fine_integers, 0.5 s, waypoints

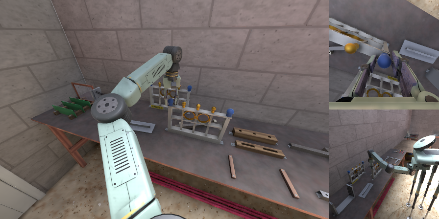R 800 11 238, 0 0 -100, -15 99 0, 40. Base. Head 4 35. Camera 244 6 560, 82 6 -57, 7 -100 0
79995,1061,23776,-2291,31320,7,4043,0,0,0,719,6024

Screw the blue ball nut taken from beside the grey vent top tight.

79975,1091,23898,-18187,25615,27,4039,-2,-9,-1,630,6073
